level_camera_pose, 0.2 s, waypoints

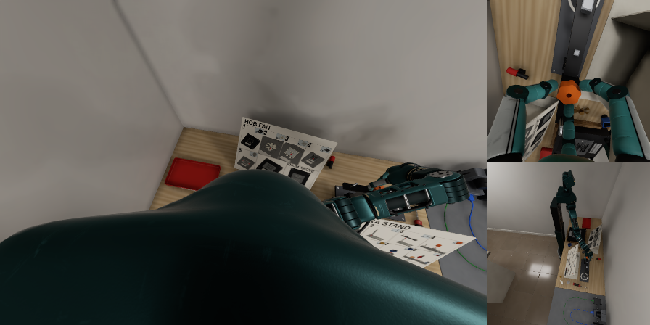R 536 628 172, 0 100 -1, -46 -1 -89, 41, tips 0 -29 152, 25 14 152, -25 14 152. Base. Camera 1691, 0 91 41, 100 0 0
R634657293500600499454499411041t500500500i500500500m500500500 B500500500

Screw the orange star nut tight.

R634657293500600499497499400043t500498500i501501500
